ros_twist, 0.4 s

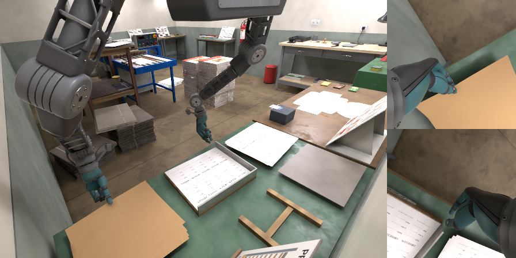R 198 -126 866, -82 -2 -57, 57 -9 -82, 6, tips 15 32 124, 16 62 125, 6 44 74, -10 40 66. L 152 431 873, -82 -4 -57, -56 -10 82, 0, tips 15 -40 126, 16 -54 126, 7 -44 74, -10 -40 66. Base. Camera -438 484 1465, 67 -53 -51, -64 -77 -4

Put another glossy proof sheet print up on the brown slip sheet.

right_twist: {linear: {x: -0.071, y: -0.175, z: -0.019}, angular: {x: 0.00, y: 0.00, z: 0.02}}
right_gripper: {position: 0.006}
right_thumb: {thumb_x: 0.000, thumb_y: 0.000, thumb_z: 0.000}
right_index: {index_x: 0.000, index_y: 0.000, index_z: 0.000}
right_middle: {middle_x: 0.000, middle_y: 0.000, middle_z: 0.000}
right_ring: {ring_x: 0.000, ring_y: 0.000, ring_z: 0.000}
left_twist: {linear: {x: -0.052, y: 0.000, z: 0.196}, angular: {x: 0.00, y: 0.01, z: 0.00}}
left_gripper: {position: 0.000}
left_thumb: {thumb_x: 0.003, thumb_y: -0.011, thumb_z: -0.006}
left_index: {index_x: 0.003, index_y: 0.012, index_z: -0.005}
left_middle: {middle_x: 0.000, middle_y: 0.000, middle_z: -0.008}
left_ring: {ring_x: 0.000, ring_y: 0.000, ring_z: -0.007}
cmd_vel: {linear: {x: 0.000, y: 0.000}, angular: {z: 0.000}}
